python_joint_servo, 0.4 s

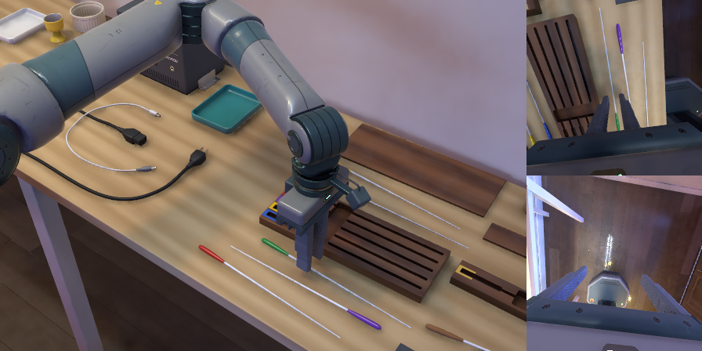R joints 93 8 -65 78 88 -115 71, 633 11 242, 0 0 -100, 0 -100 0, 128. L joints 4 95 -13 115 91 -80 22, 421 562 33, 0 -1 -100, -3 -100 1, 24. Torso joints 645. Camera 788 -46 859, -45 59 -67, 80 60 -1
right.servo_j([1.630, 0.135, -1.138, 1.362, 1.535, -2.013, 1.232])
right.gripper.move(0.128)
left.servo_j([0.071, 1.654, -0.220, 2.002, 1.587, -1.394, 0.390])
left.gripper.move(0.024)
torso.move(0.645)

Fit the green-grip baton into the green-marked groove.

left.servo_j([0.052, 1.626, -0.225, 1.996, 1.550, -1.383, 0.392])
